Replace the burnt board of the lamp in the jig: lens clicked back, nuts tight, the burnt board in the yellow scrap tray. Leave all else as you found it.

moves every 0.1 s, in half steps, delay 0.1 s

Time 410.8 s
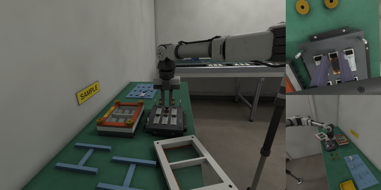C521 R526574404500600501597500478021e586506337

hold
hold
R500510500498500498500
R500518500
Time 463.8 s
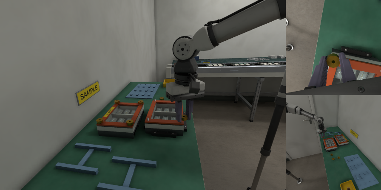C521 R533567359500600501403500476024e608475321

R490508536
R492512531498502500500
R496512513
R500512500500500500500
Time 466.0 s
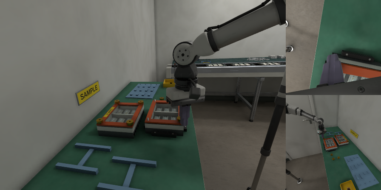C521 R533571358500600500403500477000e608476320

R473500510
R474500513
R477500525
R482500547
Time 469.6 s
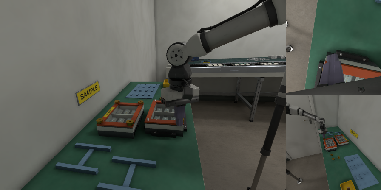C521 R529571358501600499403501477000e605478322

R489498556
R504498544
R512498531
R515498524e499490504
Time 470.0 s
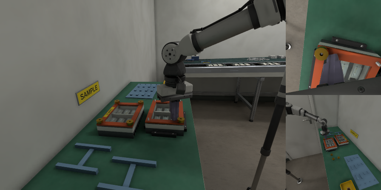C521 R527571368500600500403500477000e600478326

R512500519500500500533e499490504
hold
hold
R500500500
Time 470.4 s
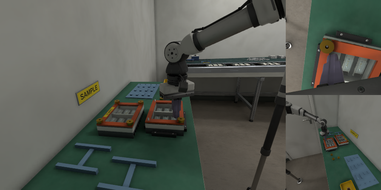C521 R530571371500600500403500477000e600477326

hold
hold
hold
hold
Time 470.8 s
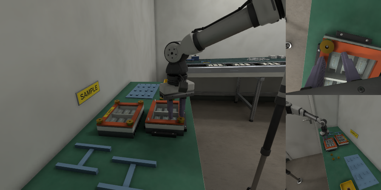C521 R530571371500600500403500477033e600477326

R504500485
R515500462
R518500455
hold
R501500494
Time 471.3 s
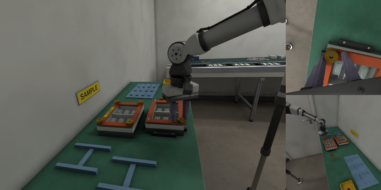C521 R532571365500600500403500477033e604477323

hold
hold
hold
R502500502500500500467
hold
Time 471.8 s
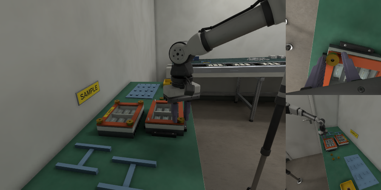C521 R532571364500600500403500477033e604477323

hold
hold
hold
hold
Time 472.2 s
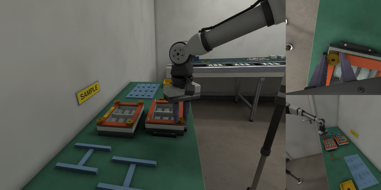C521 R532571364500600500403500477024e605477323

R500500500500508500500
R500500500500546500500e500502500
R500500500500588500500
R500500500500610500500e503516494
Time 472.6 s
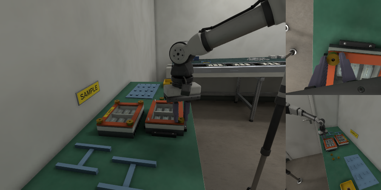C521 R532571364500600500400500498024e605477323

R500500500500616498500
R500500500500616498500e501512496
R498500500500616498500
R498500500500616500500e501512496
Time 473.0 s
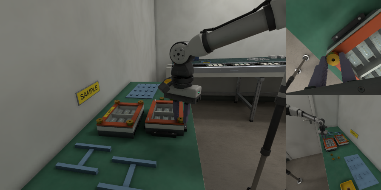C521 R533571364500600500430500572024e606480321

R498500500500616500500
R498500500500616500500e501514496
R498500500500618500500
R498500502500618500500e500510498
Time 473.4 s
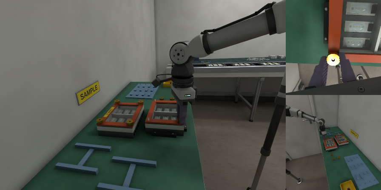C521 R533571364500600500506500600024e606484320

R498500502500618500500
R498500502500618500500e498506500
R498500502500620500500
R500500502500620500500e502508498
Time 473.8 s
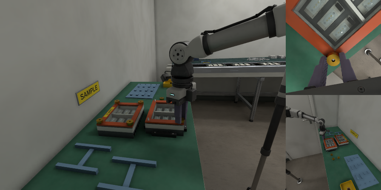C521 R532571364500600500577500564025e607486319

R502500502500618500500
R502500500500620500500e502506498
R500500500500612498500
R500500500498574498500
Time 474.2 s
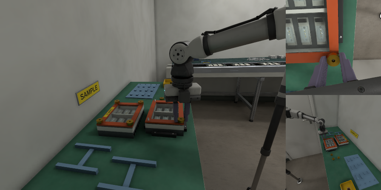C521 R532571364500600500599500487025e607488319

R500500502500532500500
R500500500
hold
R500500500500500500511
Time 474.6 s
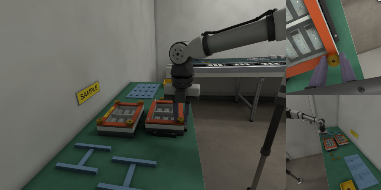C521 R532571364500600500593500464024e607489318

hold
hold
hold
R500496502500498500500
R501468510500490500500
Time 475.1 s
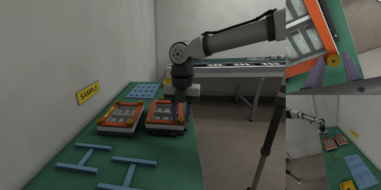C521 R532571364500600500593500464035e607489318

R501442526500480500500e497462508
R504448564500472500500e477462523
R505472604500468500500e458474536
R506494628500468500500e442490548
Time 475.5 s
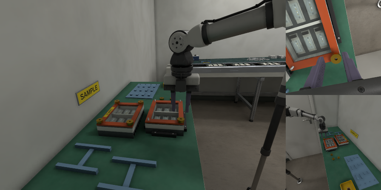C521 R533562370500600500597500476035e605483320

R507502630500470500500e438492554
R509504630500470500500
R509504630500470500500
R507506632500470500500e435504575
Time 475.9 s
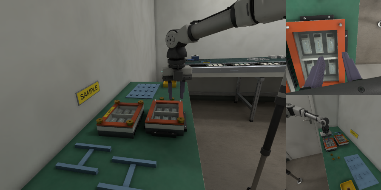C521 R534562397500600500600500498035e593481331

R506512628500468500500e438504581
R506536610500466502500e445516576
R505562588502466502500e456534562
R502576550502470500500e471540540
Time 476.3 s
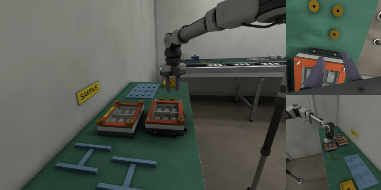C521 R536565422500600499598500521035e580483347

R500570518502478500500
R500544502
R500516500
hold
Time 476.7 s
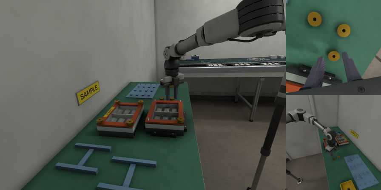C521 R536579429500600500593500536035e576491353

hold
R501516496500498500500
R503532494
R501534496
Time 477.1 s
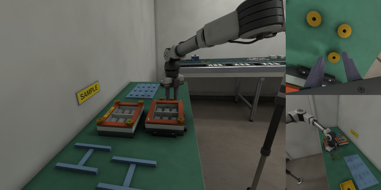C521 R536581429500600500593500537035e576492353

R500524498
R500514500
R500508500
hold
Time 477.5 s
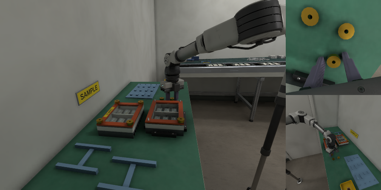C521 R537585428500600500593500537035e575495353

R500504500498500500465
hold
hold
hold
hold
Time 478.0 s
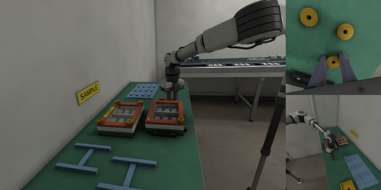C521 R537585429500600500593500537025e575495353

hold
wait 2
R498470500500458502500e502474500
R498438500500416502500e507456493
R500416500500392502500e511446491
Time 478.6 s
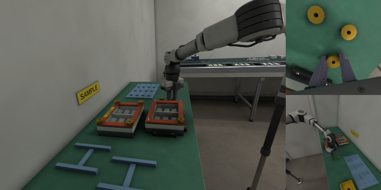C521 R536582429500600500584500554024e575493353

R500416498500388500500e511450493
R489426491502386500500e511452494
R477440481502386500500e511460494
R463458466500386500500e511470493
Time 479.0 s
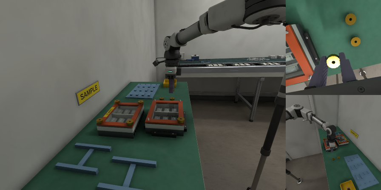C521 R535566427499600500520500598024e578483352

R450472460500388500500e507480495
R439484451502388502500e504488498
R435492448502386502500e504492498
R437498446500386502500e500496502
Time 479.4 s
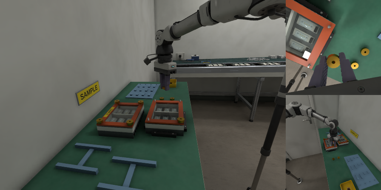C521 R524560418500600500443500582024e579478350

R441504451500388500500e497500506
R457522465500394502500e493506509
R473538479500406502500e493508509
R491534491500440502500e495510505
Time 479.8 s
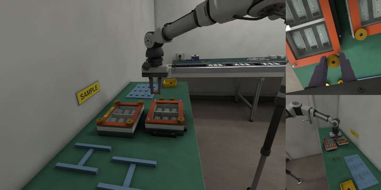C521 R514563409500600500402500517024e579478351

R498518496
R500506500
hold
hold
hold
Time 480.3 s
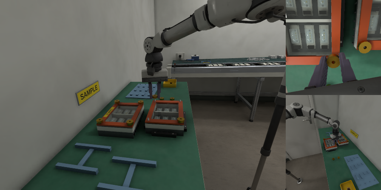C521 R513567409500600500400500500024e578480352

R502508516
R502516532500500498500
R502516528
R499512510
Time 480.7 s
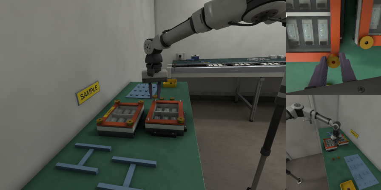C521 R513569413500600500400500500024e577481354

R500512500
R500514500
R500512500
hold
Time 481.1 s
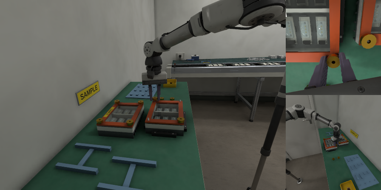C521 R513572413500600500400500500024e576483355

R500502500
hold
R500502500500500500510
R500502500500500500509
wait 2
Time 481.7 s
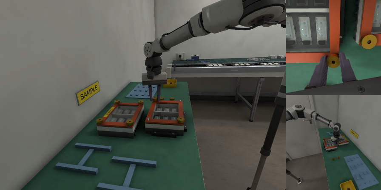C521 R513572413500600500400500500031e576483355

R499500496
R501498474e508494485
R500496454e515490474
R499496462
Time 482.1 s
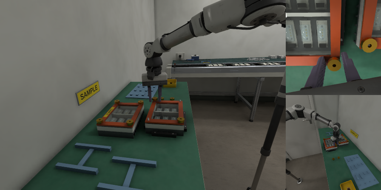C521 R513572410500600500400500500033e576483354

hold
R500500500
R500500500500500500467
hold
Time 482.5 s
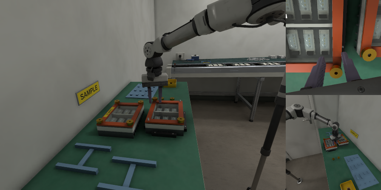C521 R513572407500600500400500500033e578482351

hold
hold
hold
hold
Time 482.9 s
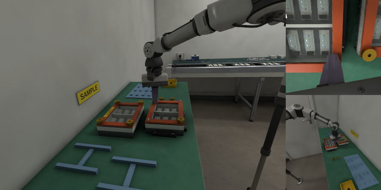C521 R513571407500600500400500500000e578482351

R498500500
R489500507
R478500515
R476500519
R480500521
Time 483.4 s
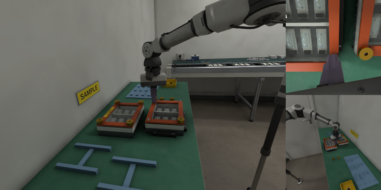C521 R511571408500600500400500500000e577483353

R489500540
R497500555
R510500549e491498523
R520500532e499490508
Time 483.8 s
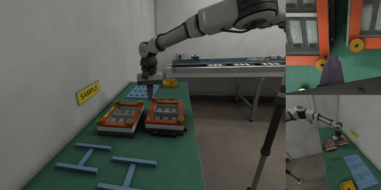C521 R508572414500600499400500500000e574485359

R540500515e509482489
R555500501
R545500488
R529500478
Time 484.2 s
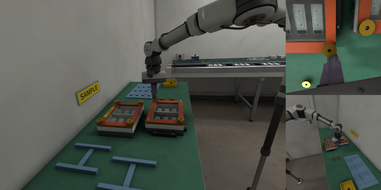C521 R514571419500600500400500500000e575482358

R513500460
R501500443
R487500447
R480500466
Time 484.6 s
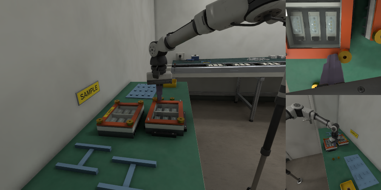C521 R519571413500600500400500500000e578481352

R460500487e492506513
R447500499e483510528
R455500510
R473500522
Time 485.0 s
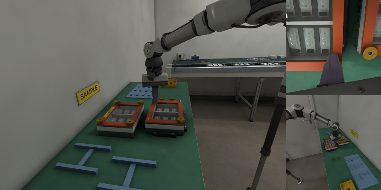C521 R512572408501600500400501500000e577483353

R487500540
R497498557
R510498549
R520498532
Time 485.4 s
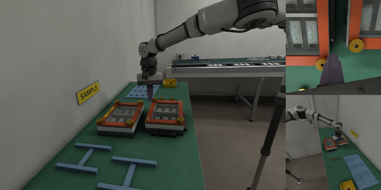C521 R508572414500600499400500500000e574485359

R540500515e509482489
R553500503
R545500490
R529500478
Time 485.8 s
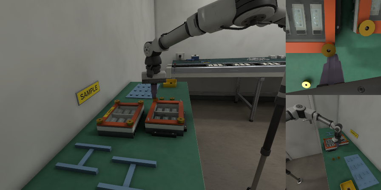C521 R514572419500600500400500500000e574482358

R513500458
R501500443
R489500449
R480500468e505496493
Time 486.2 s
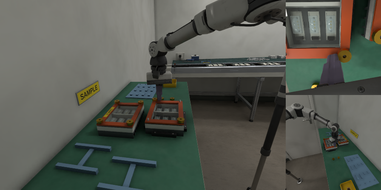C521 R519571412500600500400500500000e578481352

R460500485
R445500497
R453498512
R471498524
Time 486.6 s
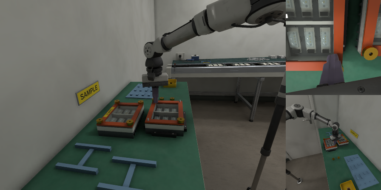C521 R512572407501600499400501500000e577483353

R487498542
R497498557
R508498549
R517498534e497494510
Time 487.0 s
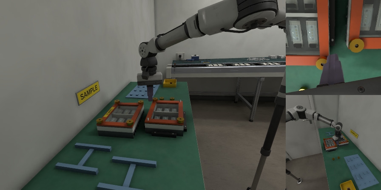C521 R508572414500600499400500500000e574485359

R523498523e501488504
R524498517502500500533e500488502
R513500510e502494498
hold
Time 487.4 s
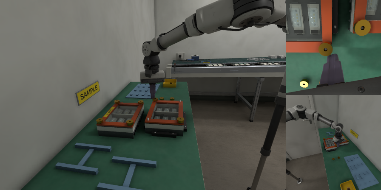C521 R512571420500600500400500500000e573483360

hold
hold
hold
hold
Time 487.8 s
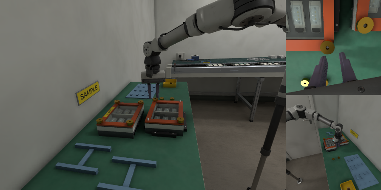C521 R512572420500600500400500500032e573483360

hold
R499500496
R503500473
R508500453
R507500459
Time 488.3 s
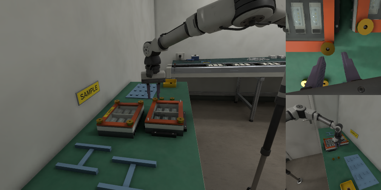C521 R512572418500600500400500500033e574483359

hold
hold
hold
hold
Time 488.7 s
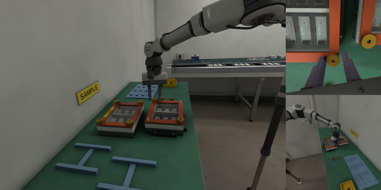C521 R513572413500600501400500500033e576483355

R502500500498500498467
hold
R500500502500500500500
hold
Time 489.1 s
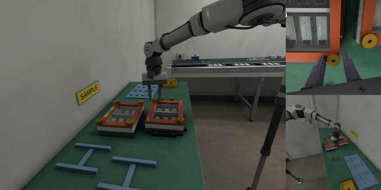C521 R514572413501600500400501500033e576483355

hold
hold
R500500500500508500500
R500500500500546500500e500500500
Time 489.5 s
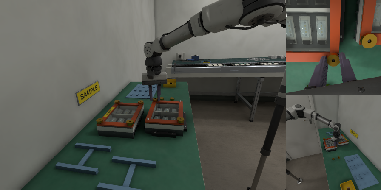C521 R513572413501600500400501500024e576483355

R500500500500588500500
R500500500500610500500e499516494
R500500500500616500500
R500500500500618500500e501512494
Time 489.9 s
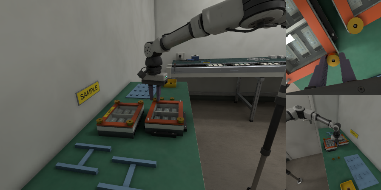C521 R513572413500600500418500558024e576485354

R500500500500618500500
R500500500500618500500e498512498
R500500500500620500500
R500500500498620500500e500510498
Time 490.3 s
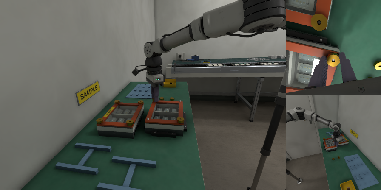C521 R513572413500600500486500599025e576488353

R502500500498620500500
R500500500500618500500e500508498
R500500500500620498500
R500500500500618500500e498508500
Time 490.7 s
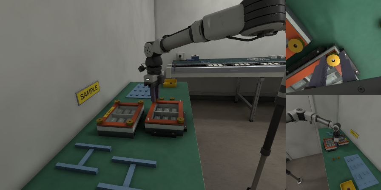C521 R513571413500600500564499577025e576490352

R500500500500620500500
R500500500500620500500e502504498
R500502500500612500500
R500500500500574500500
